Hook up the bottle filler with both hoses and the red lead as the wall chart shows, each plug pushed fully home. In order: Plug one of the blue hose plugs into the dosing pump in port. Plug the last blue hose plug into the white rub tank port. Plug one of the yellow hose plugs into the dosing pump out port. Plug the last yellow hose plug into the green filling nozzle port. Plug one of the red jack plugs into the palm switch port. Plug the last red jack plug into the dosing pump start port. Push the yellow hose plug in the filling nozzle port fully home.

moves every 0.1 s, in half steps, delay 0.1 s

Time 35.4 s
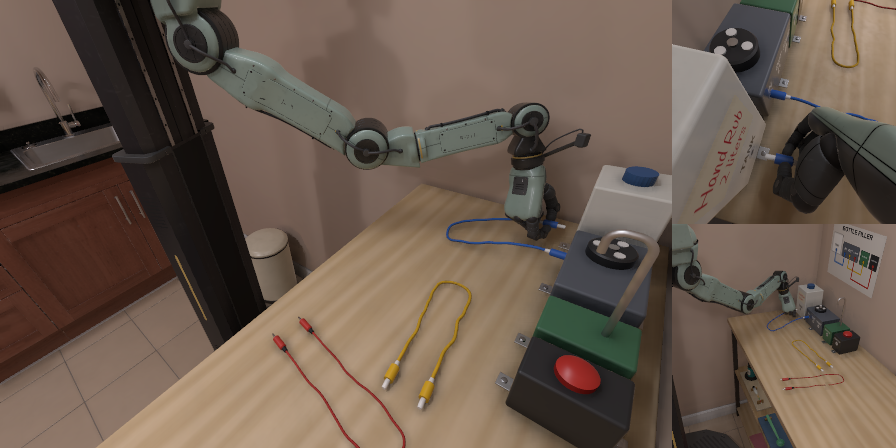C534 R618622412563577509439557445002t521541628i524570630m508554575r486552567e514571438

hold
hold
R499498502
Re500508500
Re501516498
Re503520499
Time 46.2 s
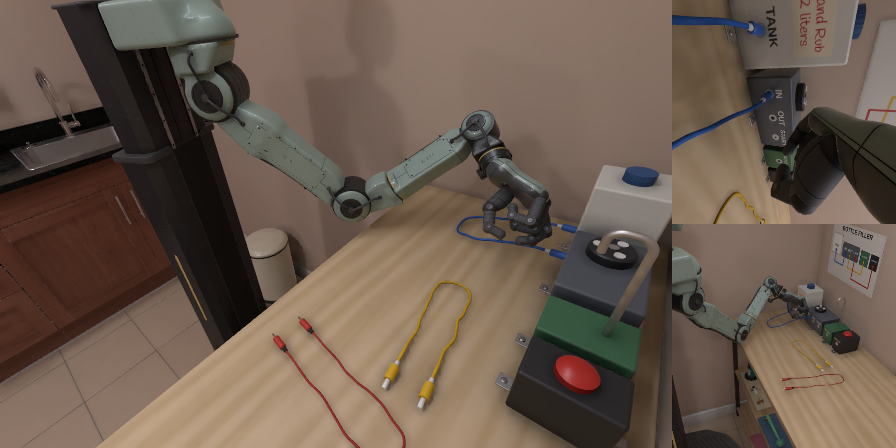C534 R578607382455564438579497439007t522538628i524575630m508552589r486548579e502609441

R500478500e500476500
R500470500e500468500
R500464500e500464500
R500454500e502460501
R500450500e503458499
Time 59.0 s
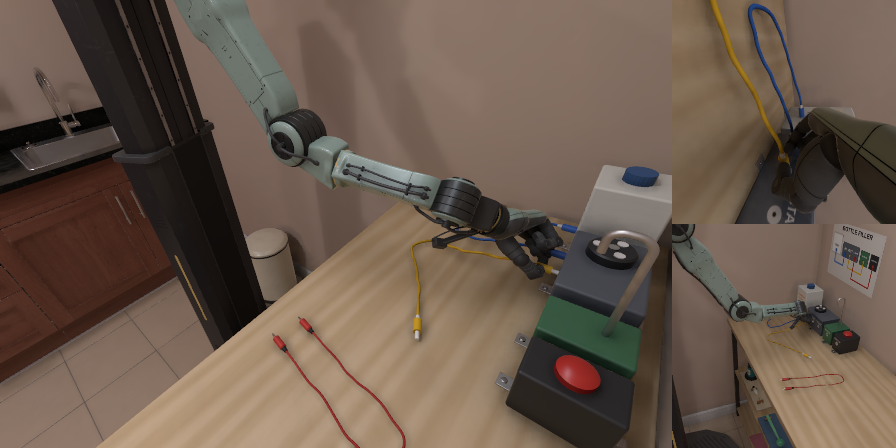C534 R596620374555569453565500576002t522541628i525571631m508554576r486551567e476558420

R504500497
R505500496t501510496i501490495r500501500
R506500494t501512495i502488494
R508500493t502514494i503486493
R508498493t502516492i503485491
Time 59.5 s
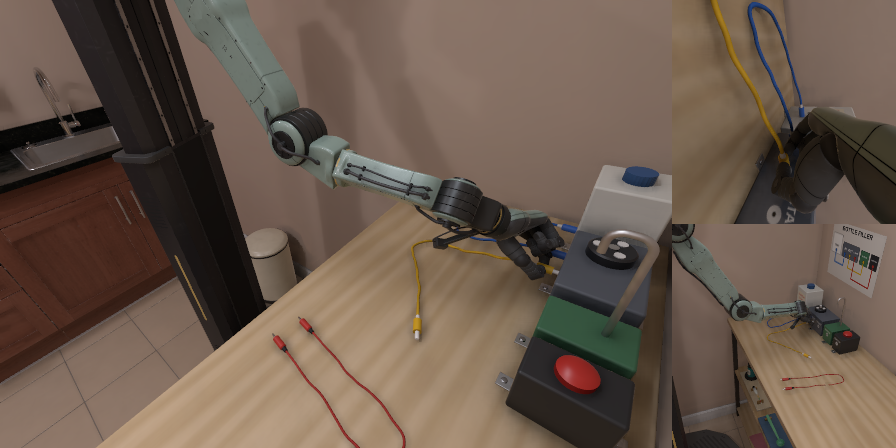C534 R596621374555569453565500576002t522541628i524571631m508554576r486552567e477557419

R508498493t502518491i503483490
R509500491t502520490i503481489
R513500489
R514500487
R516500488
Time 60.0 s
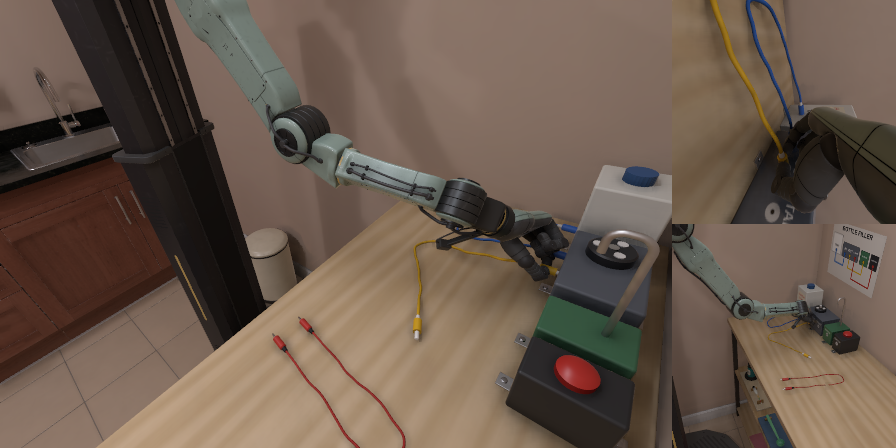C534 R598620372555569453565500576002t523541628i527570631m508554576r486552567e479555417

R517500486
hold
R512500490
hold
hold
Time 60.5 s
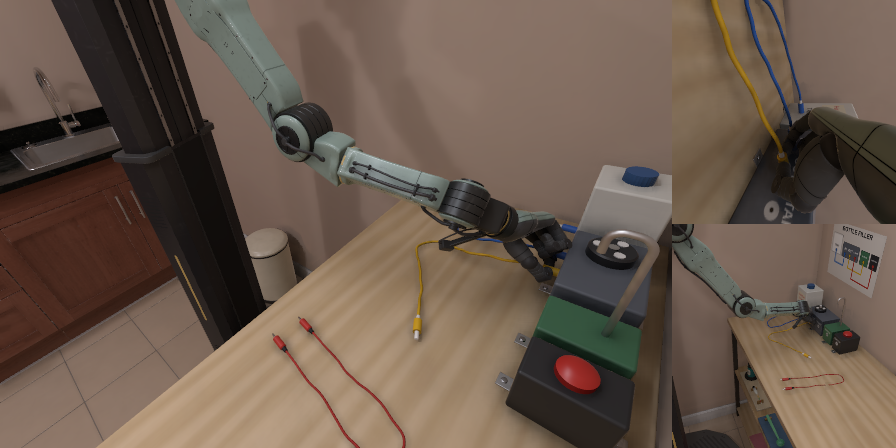C534 R598620372555569453565500576001t523541628i527570631m508554576r486552567e480554417

R504500497
R496500503
R495500504
hold
hold
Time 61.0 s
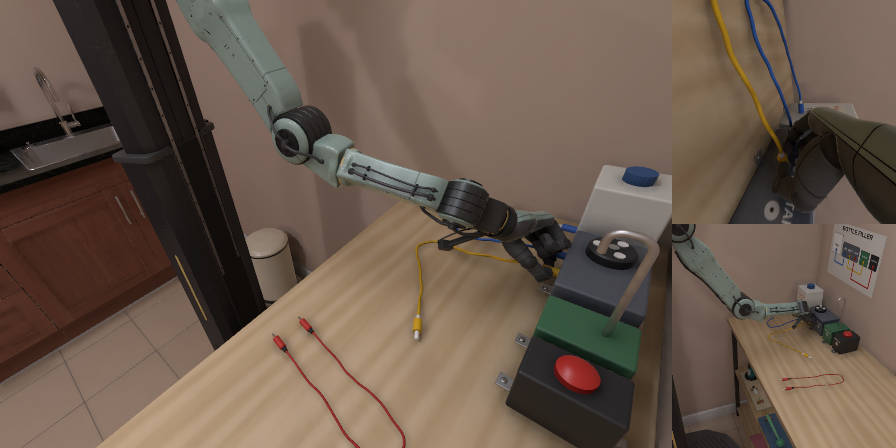C534 R598620372555569453565500576001t522542629i527570631m508554576r486552567e479556418

hold
Rt502510495i500489494
Rt500499500i500499500
Ri500501500
Rt500499500
Rt500499500i500501500
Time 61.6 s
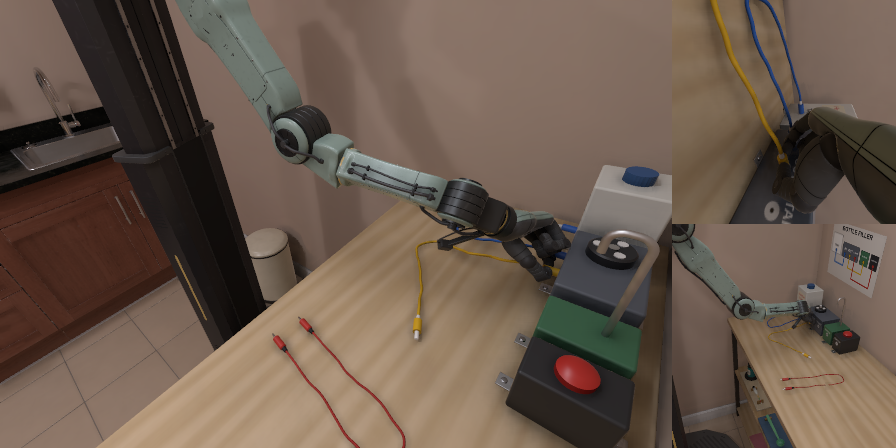C534 R598620372555569453565500576003t521540629i527572632m508554576r486552567e478556418

hold
Rt501496499i500504499
Rt501495499
Rt501497500m500499502r500499502
Rt500500501i498501500m500499507r500498506
R500494500t500502501i498500500m500500507r500499506
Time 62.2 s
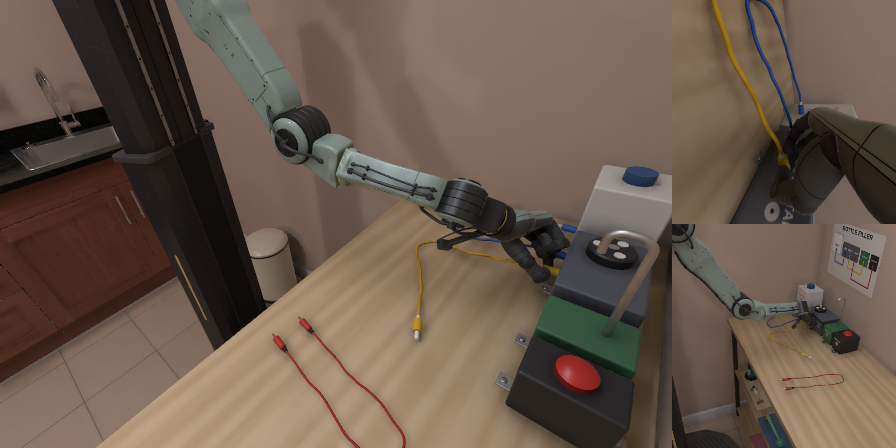C534 R598620372555569453565500576009t522536628i527576631m508553577r486551569e478556418

R496486503i498499500m500500507r500499507
R489478503500502500500m500500507r500499506
R478472502500506500500i499500500r500498505
R466472500500512500500
R451480494501520498500m500500501
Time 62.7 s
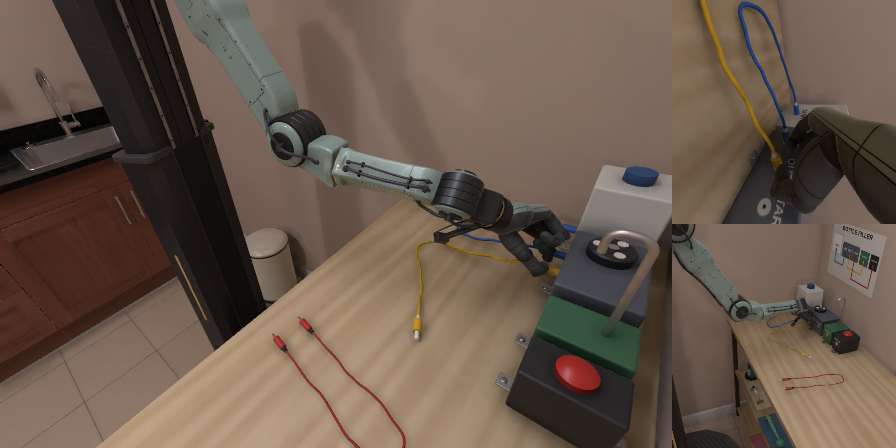C534 R594615373554569451567500574007t522538629i524575631m508553589r487549579e472560422

R440490486499528497500
R429498480498534499500
R425502478498536499500
R425504475497538496500
R425508475496538498500
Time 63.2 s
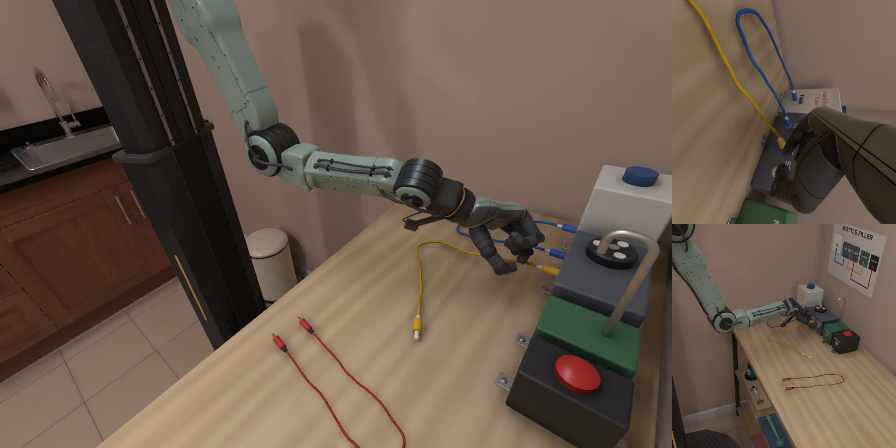C534 R575613367539568438586499551007t522538629i524576631m508552589r486548579e455568432

R424510477496538498500
R425510475496538498500
R425512475496538498500
R425514475496538498500
R426516476497538501500
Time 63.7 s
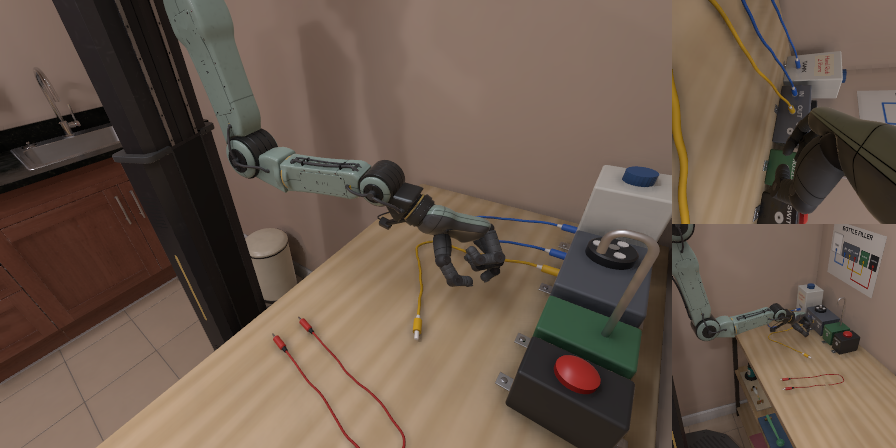C534 R553616360516566427598497518007t522538629i524576631m508552589r486548579e442571441

R427520475497538501500
R430524474496536500500
R437526478496534500500
R449524482497530501500
R462520486497522501500
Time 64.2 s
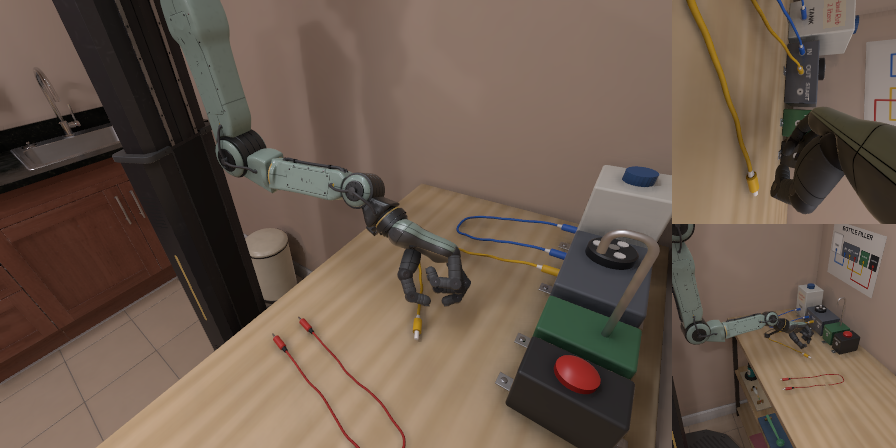C534 R533621353491565425599496485007t522538629i524576631m508552589r486548579e436572445

R477514492497514501500
R488508496
R496504498499502502500
hold
R500500500
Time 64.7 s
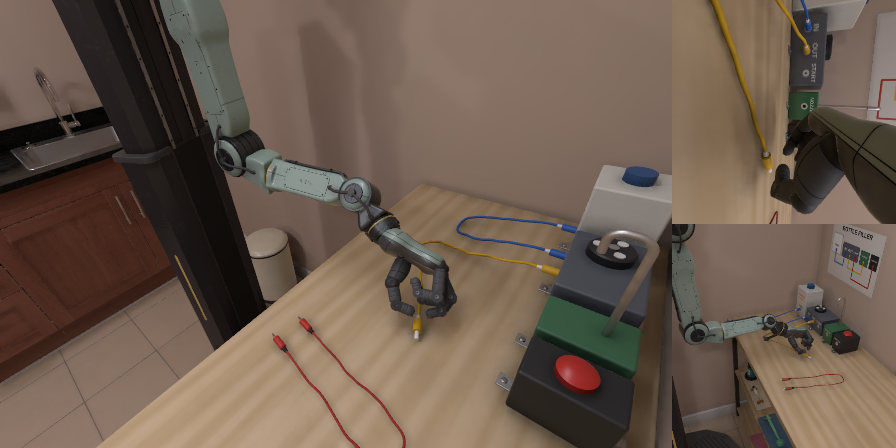C534 R528624352484564425597496477007t522538629i524576631m508552589r486548579e435572445

hold
R500504500
R500508500500502500500
R500514500
R502522501500502500500
R502524501
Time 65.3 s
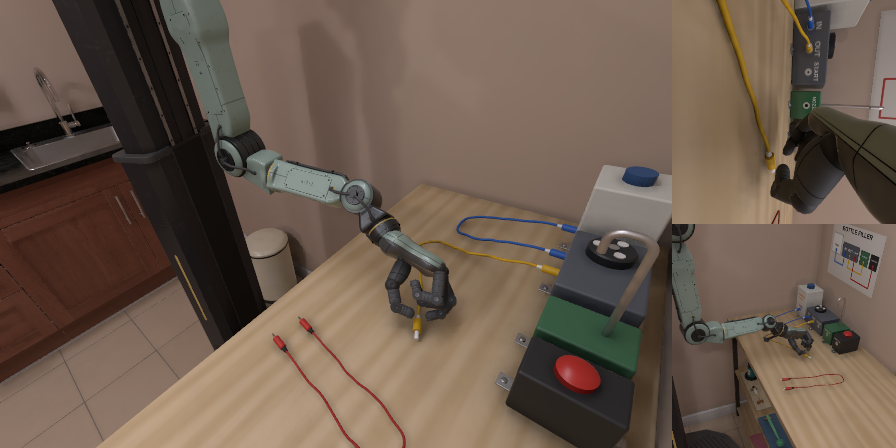C534 R528626352483564425597496475007t522538629i524576631m508552589r486548579e436572444

R500520500
R500518500
R500512500
R500506500
hold
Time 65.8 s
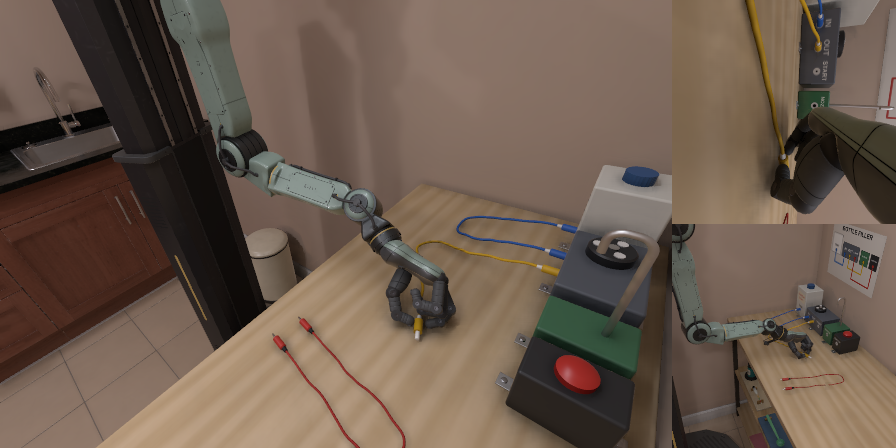C534 R529631352483564425597496475007t522538629i524576631m508552589r486548579e437572444

hold
Rt501503500i500496500
Rt500504500i500494500
hold
Rt500498500
Rt501502498i501496497m500500499r500500499
